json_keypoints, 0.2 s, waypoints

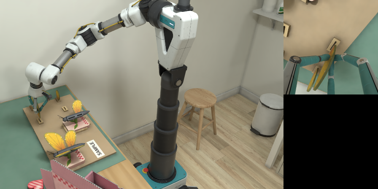R 641 -328 93, 6 -28 -96, 99 9 4, 0, tips 0 -8 199, 3 4 199, -5 4 198. Base. Camera 762 997 1027, -42 -72 -55, -87 49 4
{"arm": {"points": [633.6, -293.5, 207.4, 631.3, -328.5, 92.2, 651.2, -326.6, 93.0], "thumb": [0.0, -7.7, 198.6], "index": [3.3, 3.7, 198.6], "middle": [-4.5, 3.7, 198.1]}, "base": [0.0, 0.0, 0.000]}

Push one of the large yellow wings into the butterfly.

{"arm": {"points": [634.3, -293.4, 212.3, 621.6, -329.3, 96.7, 661.9, -325.6, 98.2], "thumb": [0.0, 10.3, 191.6], "index": [-17.7, -10.3, 187.6], "middle": [15.8, -9.7, 187.8]}, "base": [-0.1, -0.6, 0.000]}
